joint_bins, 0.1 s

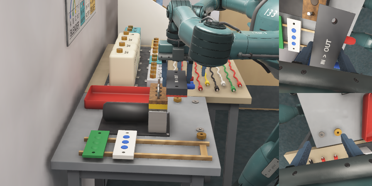R joints 91 66 -95 137 -92 87 -19, 311 -228 127, 0 0 -100, 100 -1 0, 74. L joints 97 33 -88 115 -82 93 -8, 377 84 192, 0 -1 -100, -100 1 0, 57. Torso joints 394. Base. Camera 432 1359 626, 4 -94 -35, -100 -5 1

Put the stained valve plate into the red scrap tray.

132 114 133 118 136 133 132 171 122 140 124 138 120 124 125 111 128 128 128 128
